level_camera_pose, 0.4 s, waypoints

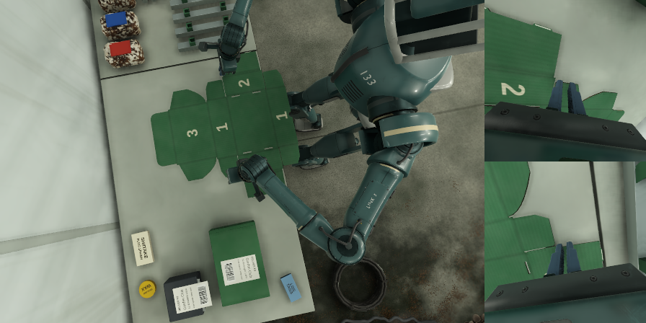R -74 971 487, -23 97 -5, -20 0 98, 7. L -12 960 86, -23 97 -3, -95 -23 -23, 12. Base. Camera 1822, 0 99 14, 100 0 0
R481743372477597495480500598007 L497740272477597497405477477012 B500500500

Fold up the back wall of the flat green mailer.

R505740356486599497480500598065 L493726268486591540411506455070
